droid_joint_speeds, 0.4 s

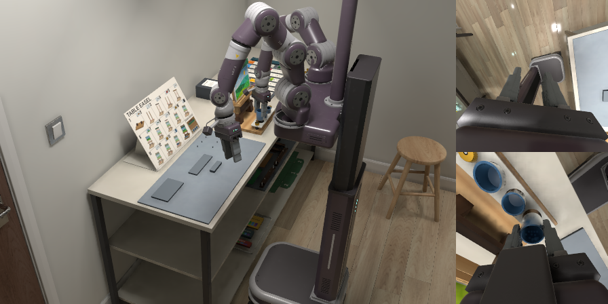R joints 30 45 58 61 0 15 89, 378 -369 894, 0 0 -100, -87 49 0, 41. L joints 47 9 20 127 -27 33 -142, 193 410 1160, -25 9 -96, 84 -47 -27, 40. Torso joints 906. Base. Camera -356 1689 2112, 34 -76 -56, -91 -41 0

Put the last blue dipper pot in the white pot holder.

[0.00, 0.07, -0.01, -0.05, 0.00, -0.01, 0.00, 0.59, 0.00, 0.00, 0.00, 0.00, 0.00, 0.00, 0.00, 0.57, 0.000, 0.000, 0.000, 0.000]
